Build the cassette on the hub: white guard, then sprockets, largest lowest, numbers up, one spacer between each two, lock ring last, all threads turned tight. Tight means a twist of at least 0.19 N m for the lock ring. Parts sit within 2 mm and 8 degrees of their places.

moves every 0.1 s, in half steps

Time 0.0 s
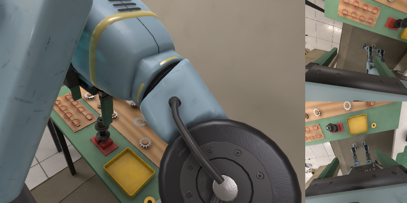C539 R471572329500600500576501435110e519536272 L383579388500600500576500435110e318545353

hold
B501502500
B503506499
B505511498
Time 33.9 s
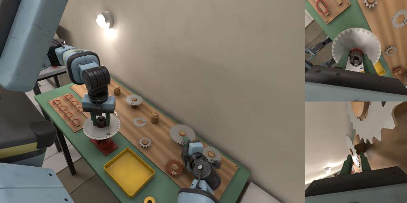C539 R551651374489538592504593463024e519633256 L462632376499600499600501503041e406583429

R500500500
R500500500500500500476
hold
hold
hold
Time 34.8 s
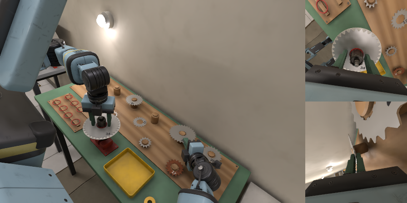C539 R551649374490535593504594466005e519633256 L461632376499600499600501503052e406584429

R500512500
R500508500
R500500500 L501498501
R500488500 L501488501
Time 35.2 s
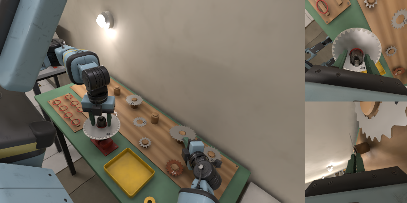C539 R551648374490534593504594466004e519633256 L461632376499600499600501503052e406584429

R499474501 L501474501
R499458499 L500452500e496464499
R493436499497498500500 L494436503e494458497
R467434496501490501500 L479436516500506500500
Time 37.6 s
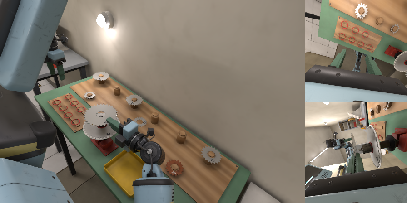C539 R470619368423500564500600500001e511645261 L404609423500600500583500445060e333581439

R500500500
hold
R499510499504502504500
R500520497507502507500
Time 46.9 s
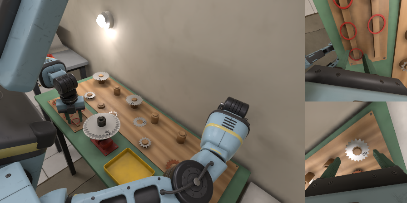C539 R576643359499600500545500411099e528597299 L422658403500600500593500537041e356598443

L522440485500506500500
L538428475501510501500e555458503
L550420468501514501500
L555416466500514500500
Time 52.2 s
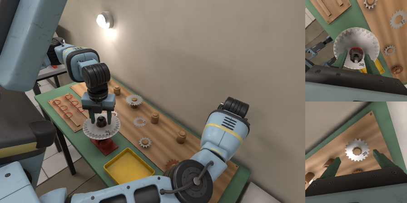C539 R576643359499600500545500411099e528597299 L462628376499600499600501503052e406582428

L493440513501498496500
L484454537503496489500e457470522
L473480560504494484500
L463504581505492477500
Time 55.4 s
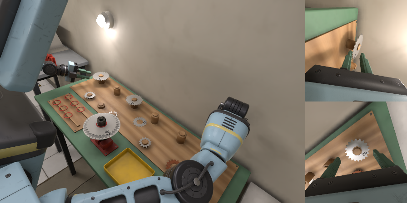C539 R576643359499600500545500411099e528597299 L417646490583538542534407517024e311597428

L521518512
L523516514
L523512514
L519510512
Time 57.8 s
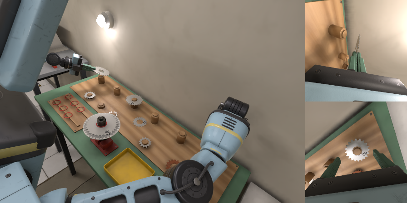C539 R576643359499600500545500411099e528597299 L428631483589535528533407514001e314598430

L527484420497532492500
L530484417498534490500
L531484413497534489500
L530482415497534489500
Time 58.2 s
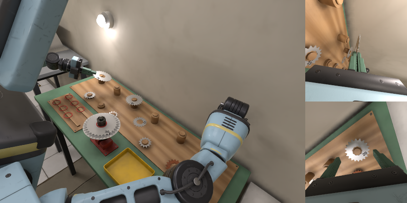C539 R576643359499600500545500411099e528597299 L434628465596529504528404508001e313601429

L528482416498534490500
L528484413498536490500
L527484415497536489500
L528482413496536490500
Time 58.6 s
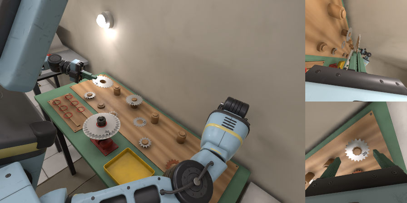C539 R576643359499600500545500411099e528597299 L440624446595521477522403503001e316605430

L527484415497534492500e526540505
L525482416498534490500
L524484415497534489500
L524482418497534489500e540546505
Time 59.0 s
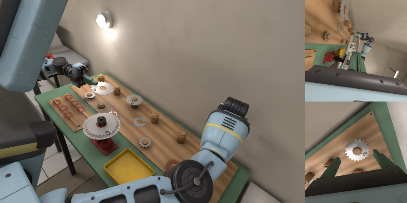C539 R576643359499600500545500411099e528597299 L445620427587514453515401500001e322613431

L524484415496534490500e547546506
L523484416496534490500e551538508
L523484416498534490500e554532508
L523486416498532490500e557532507
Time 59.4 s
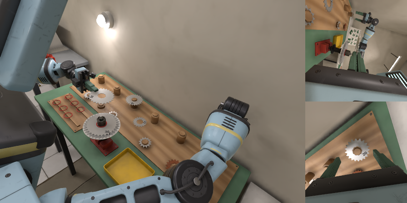C539 R576643359500600500545500411099e528597299 L450617409573507432508400499001e333622432

L525494416497530492500e557532505
L527502417497526492500e558532500
L527504420498522493500
L524508423497520494500
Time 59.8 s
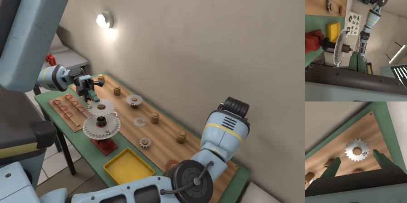C539 R576643359499600500545500411099e528597299 L455617393561502421503400499001e345629432

L519506440499516496500
L512504462499510496500
L507502481
L501500493500502500500
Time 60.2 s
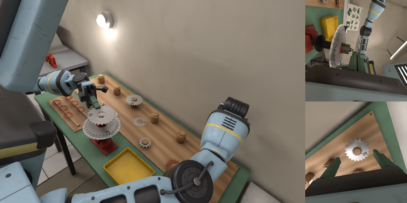C539 R576643359499600500545500411099e528597299 L458619383554500416501400500001e352633431

hold
hold
L499510504496500496500
L497520506491500494500
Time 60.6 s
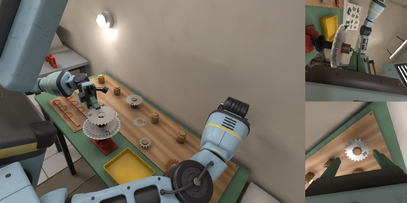C539 R576643359499600500545500411099e528597299 L457620384553498415499400502001e352633431

L496524504491500494500
L497522503493500496500
L499516501
L500512500499500499500
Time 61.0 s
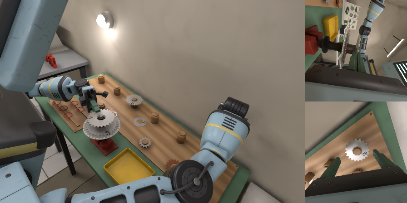C539 R576643359499600500545500411099e528597299 L457624384553493416497400506001e351638428

L501506499
L501504496
L501502496501500501500
L503502494503500503500
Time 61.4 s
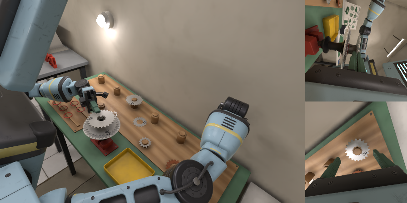C539 R576643359500600500545500411099e528597299 L457625384553494416497400506001e351638427

L501502496504500501500
L500502497504500501500e497488509
L501504499
L504504501
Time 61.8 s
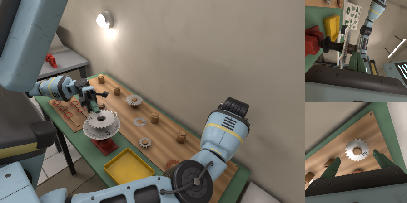C539 R576643359499600500545500411099e528597299 L457625384553495415497400504001e351636428

L503506503
L500508503
L499508501
L497510500503498503500
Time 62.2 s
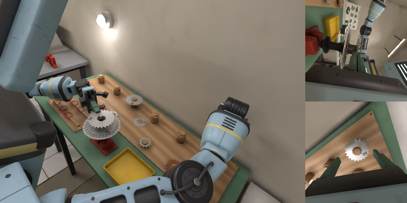C539 R576643359499600500545501411099e528597299 L457625384553494415497400505001e351637428

L500510497
L503510497
L504510499506500503500
L504510501507500504500
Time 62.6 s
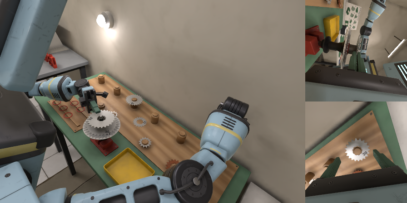C539 R576643359500600500545500411099e528597299 L457625384553495416498400504001e351637428

L501512501509500506500
L500514500
L500514500507500504500
hold
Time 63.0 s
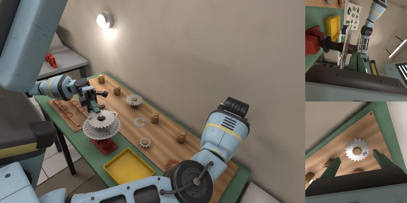C539 R576643359500600500545500411099e528597299 L457625384553497415499400503002e351636429

hold
L500508500
L500504500
hold
L500504500
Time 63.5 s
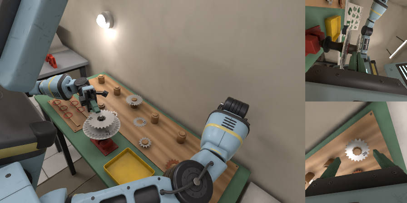C539 R576643359499600500545500411099e528597299 L457625384553498415500400502001e351635429

hold
hold
L500494500
L500482500
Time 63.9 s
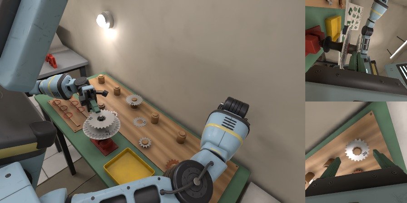C539 R576643359499600500545500411099e528597299 L457624384553499415500400501001e351635430

L500472500
L500474500
L500484500
hold
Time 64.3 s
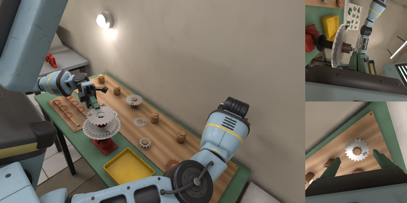C539 R576643359500600500545500411099e528597299 L457619384553500415500400500001e352633431

hold
L499508501497500497500
L499516501493500496500
L499520501491500494500
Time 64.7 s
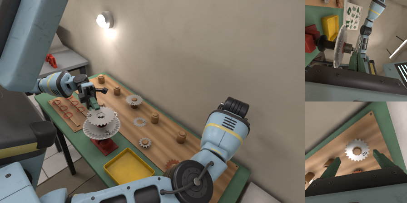C539 R576643359499600500545500411099e528597299 L457621384553497415499400502001e351635430

L499518501491500494500
L500514500
L500512500
L501508499
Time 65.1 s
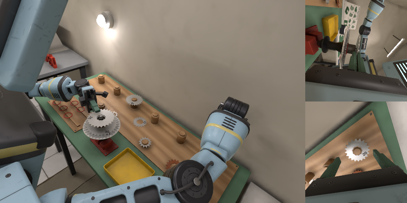C539 R576643359499600500545500411099e528597299 L457624384553493416497400506001e351638427

L503504497
L503502497
L501502496503500503500
hold
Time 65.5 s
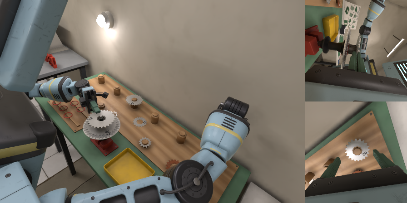C539 R576643359500600500545500411099e528597299 L457625384553494416497400506001e351638427

L499502496504500501500
L501502499504500501500
L504504501
L503504503
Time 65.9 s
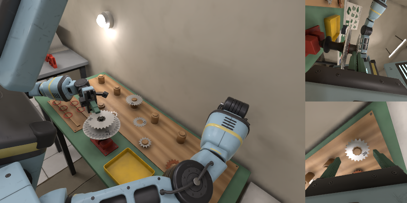C539 R576643359500600500545500411099e528597299 L457625384553496415498400504001e351637428

L500504506
L497504503
L499502499500498500500
L500500497
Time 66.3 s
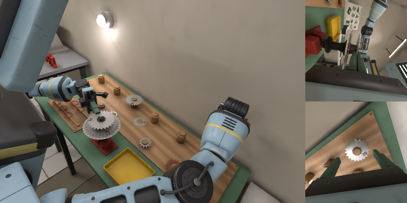C539 R576643359499600500545500411099e528597299 L457626384553496415498400503001e351637428

L503500497
L506500500501500501500
L506500503503500503500e503488508
L503502503
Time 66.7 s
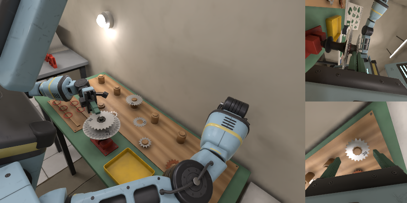C539 R576643359500600500545500411099e528597299 L457626384553498415499400502001e351636429

L501504501504498501500
hold
hold
hold
L501502501
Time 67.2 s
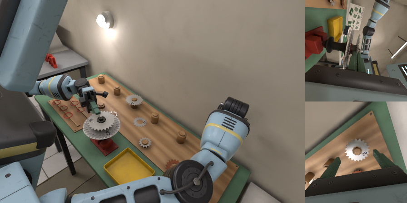C539 R576643359500600500545500411099e528597299 L457626384553500415500400500001e351635429

L501504501
L501504501
L501504501500500500511
hold
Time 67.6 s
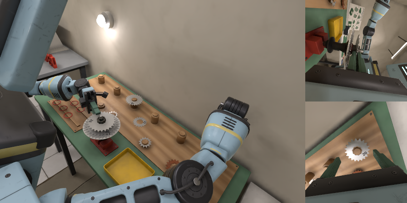C539 R576643359499600500545500411099e528597299 L457627384553500415500400500011e351636429

hold
hold
hold
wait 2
L497500503
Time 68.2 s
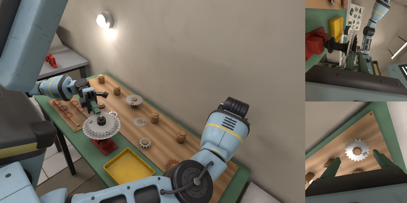C539 R576643359499600500545500411099e528597299 L457627384553500415500400500012e351636429

L494500506
L490500513
L488500519
L485500524
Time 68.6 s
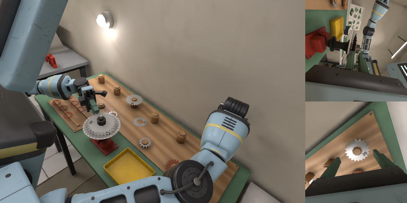C539 R576643359499600500545501411099e528597299 L455627387553500415500400500012e349635429

L482502530500498503500
L479504533502494507500
L478506532503490514500
L481508529506486523500
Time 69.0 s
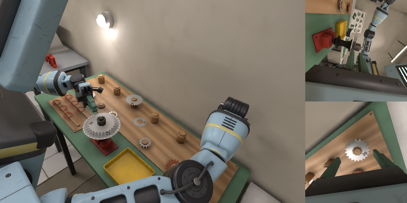C539 R576643359499600500545501411099e528597299 L450628394558506419508400498012e343632430

L483512523509482528500
L483512523510480530500
L483512523510480530540
L483514523509480531500
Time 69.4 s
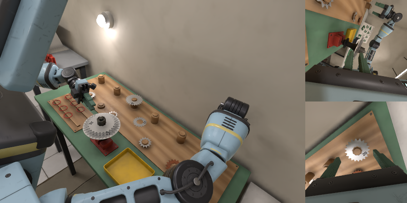C539 R576643359499600500545501411099e528597299 L447631399566526429531405494024e335622433

L481514523509480531500
L481512523509480531500e472448509
L481512523510480530500
L481512523510480530500
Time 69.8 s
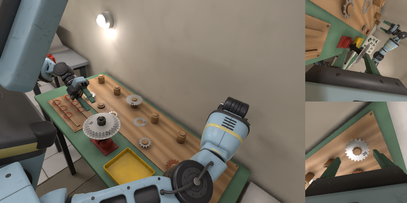C539 R576643359499600500545500411099e528597299 L443634404567546442553415493052e329611435

L479512524509480531500
L479512524509480531500
L478512523509480531500
L478512523509480531500
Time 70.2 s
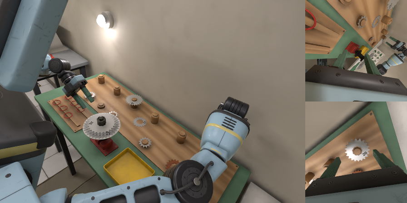C539 R576643359499600500545500411099e528597299 L438637410562565456571430497052e327605435

L478512523509480531500
L478512523509480531500
L478512523509480531500
L476512524509480531500
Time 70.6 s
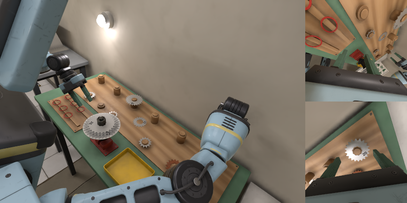C539 R576643359499600500545500411099e528597299 L433639415551581471586448505052e328602436

L476512524509480531500
L475510523509480531500
L475510523510480530500
L475510523512480531500
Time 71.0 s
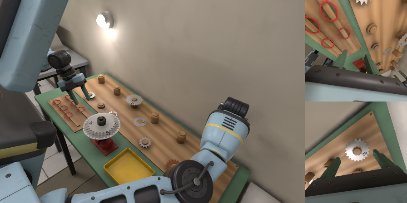C539 R576643359500600500545500411099e528597299 L428641420534593484593468516052e332600438

L474510522510480532500
L475510523509480531500e528488511
L476516522509480531500
L479528516510482530500
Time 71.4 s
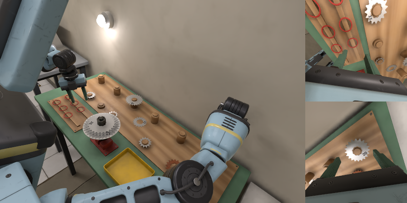C539 R576643359500600500545500411099e529597299 L422644425513599495595489529052e338599440

L485540510509482528500
L492540506506486520500
L496532501504492513500
L497516500
